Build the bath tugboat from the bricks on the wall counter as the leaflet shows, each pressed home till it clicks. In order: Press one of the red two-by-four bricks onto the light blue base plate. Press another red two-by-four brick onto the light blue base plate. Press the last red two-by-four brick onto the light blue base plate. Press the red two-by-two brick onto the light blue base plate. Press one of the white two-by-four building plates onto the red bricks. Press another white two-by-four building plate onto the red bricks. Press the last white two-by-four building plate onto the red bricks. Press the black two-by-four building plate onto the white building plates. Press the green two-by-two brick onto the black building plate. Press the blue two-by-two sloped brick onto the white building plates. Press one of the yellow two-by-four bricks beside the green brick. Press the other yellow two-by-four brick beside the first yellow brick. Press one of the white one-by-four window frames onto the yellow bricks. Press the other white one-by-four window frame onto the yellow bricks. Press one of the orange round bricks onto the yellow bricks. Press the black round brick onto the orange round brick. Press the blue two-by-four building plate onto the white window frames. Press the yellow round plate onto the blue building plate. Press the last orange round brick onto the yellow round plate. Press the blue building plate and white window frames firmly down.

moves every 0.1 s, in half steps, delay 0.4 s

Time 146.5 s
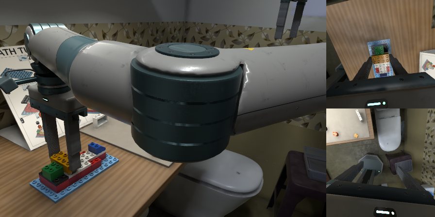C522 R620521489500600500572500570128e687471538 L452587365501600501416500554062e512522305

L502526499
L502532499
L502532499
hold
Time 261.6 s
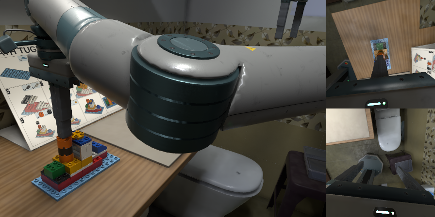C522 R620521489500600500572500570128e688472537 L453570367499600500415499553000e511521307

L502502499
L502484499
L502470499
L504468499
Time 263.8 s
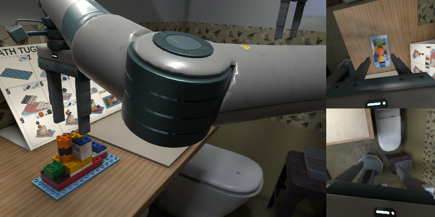C522 R620521489500600500572500570128e688472537 L456567372499600499416500554078e510520310

L502550499
L502536501
L504518501
hold
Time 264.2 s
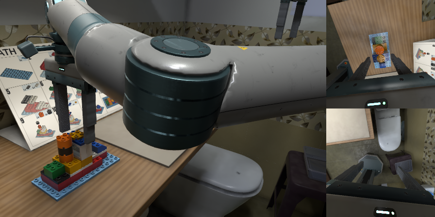C522 R620521489500600500572500570128e688472537 L457575374499600498416500553078e510522309

hold
hold
L502498499500500500460
L502498499500500500460
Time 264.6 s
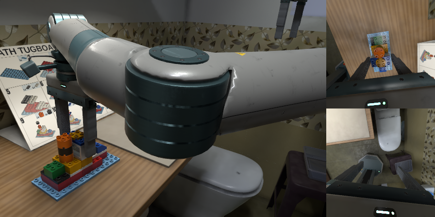C522 R620521489500600500572500570128e688472537 L457583374499600498416500554078e510524309

L502498499500500500460
L502498499501500502490
L502500499500500500490
L502506499500500500490
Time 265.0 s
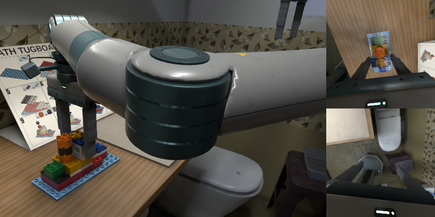C522 R620521489500600500572500570128e688472537 L457583374499600498416500553063e510524308

L502512499
L502516499
L502522499502500499500
L502526499504500499500
L501528498
L502528499503500497500
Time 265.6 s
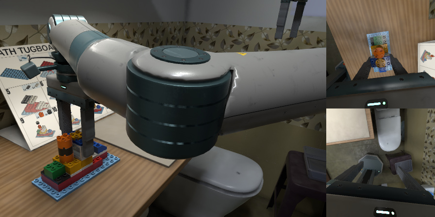C522 R620521489500600500572500570128e688472537 L457583374499600498415500553063e510524308

L502528499
L502528499
L502520499
L502506499500500500500
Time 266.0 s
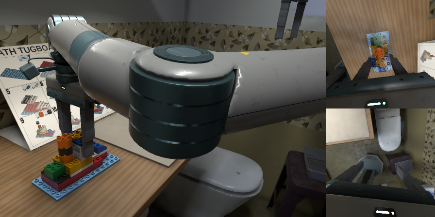C522 R620521489500600500572500570128e687472537 L457583374499600500415500553063e510524308

L502498499
hold
hold
hold
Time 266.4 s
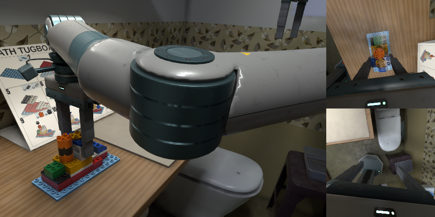C522 R620521489500600500572500570128e687472537 L457583374500600500415500553063e510524308

hold
hold
hold
L504492499
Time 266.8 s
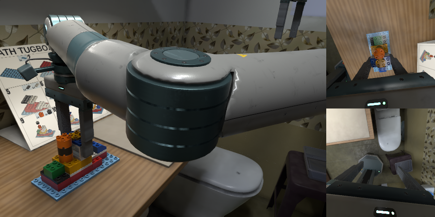C522 R620521489500600500572500570128e687472537 L456583374500600501415500553063e511524308

L504488499498500501500
hold
hold
hold
hold
